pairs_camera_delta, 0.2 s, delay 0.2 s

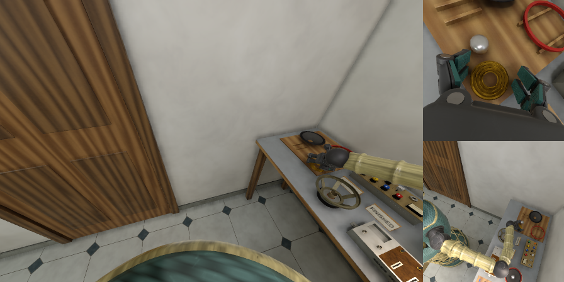R 633 127 830, 34 23 91, 85 35 -40, 93. Base. Camera 667, 0 -76 -65

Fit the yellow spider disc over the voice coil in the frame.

position x=+0 y=+0 z=+0 grip=-15 | base forward=+0 left=+0 turn_left=+0.0
